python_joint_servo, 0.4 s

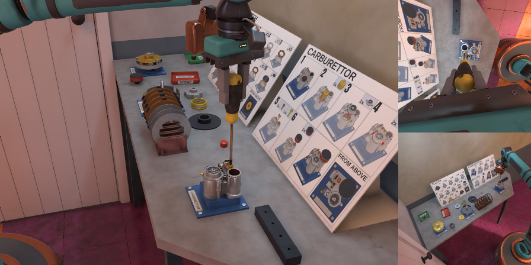R joints 13 10 75 0 94 -124, 741 -155 261, 0 0 -100, -93 -37 0, 33. Camera 527 -830 581, 18 85 -50, 98 -21 0
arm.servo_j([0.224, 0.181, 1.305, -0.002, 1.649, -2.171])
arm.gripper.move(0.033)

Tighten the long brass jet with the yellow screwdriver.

arm.servo_j([0.225, 0.184, 1.305, 0.006, 1.648, -1.576])
arm.gripper.move(0.023)
